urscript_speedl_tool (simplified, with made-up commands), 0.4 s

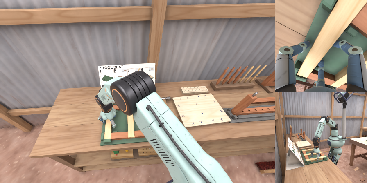R -189 756 403, -3 100 0, 100 3 9, 72, tips 0 -43 147, 39 22 147, -38 22 147. Base. Head -5 48. Camera 1564, 0 74 67, 100 0 0

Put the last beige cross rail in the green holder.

speedl(in_tool([-0.001, -0.002, -0.084, 0.00, 0.00, 0.00]), a=5)
rq_move(139)
set_thumb([0.000, 0.027, 0.001])
set_index([-0.017, -0.010, 0.000])
set_middle([0.019, -0.009, -0.001])
set_base([0.000, 0.000, 0.000])
set_head([0.00, 0.00])
